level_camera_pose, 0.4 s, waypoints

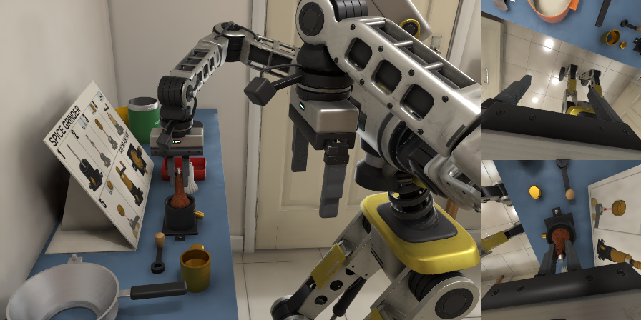R -127 467 858, 0 100 0, -100 0 -8, 18. L 101 269 495, 0 100 0, -17 0 99, 110. Base. Camera 589, 1 43 90, 100 -2 0
R468617465500600500400500492018 L525567374500600500483500599110 B500500500

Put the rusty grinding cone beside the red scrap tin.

R468595465500600500400500492000
